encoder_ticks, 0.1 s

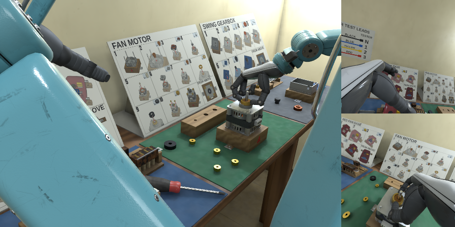R joints 19 57 -44 109 44 -38 50, 428 -225 115, -2 43 -90, 100 4 0, 14, tips 17 26 107, 17 66 108, 7 45 64. L joints -2 23 50 129 82 -86 33, 357 351 372, 32 -80 -50, -95 -30 -13, 96, tips 15 12 123, 21 -106 124, 4 -106 125. Torso joints 475. Base. Camera 6 528 484, 62 -65 -43, -72 -69 2
2265,2697,1548,3290,2547,1614,2622,14,17,26,107,17,66,108,7,45,64,2021,2313,2619,3518,2986,1070,2421,96,15,12,123,21,-106,124,4,-106,125,475,0,0,2048

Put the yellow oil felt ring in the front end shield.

2265,2697,1548,3290,2547,1614,2622,13,17,26,108,17,65,108,7,45,64,2021,2313,2619,3518,2986,1070,2421,96,15,12,123,21,-106,124,4,-106,125,475,0,0,2048
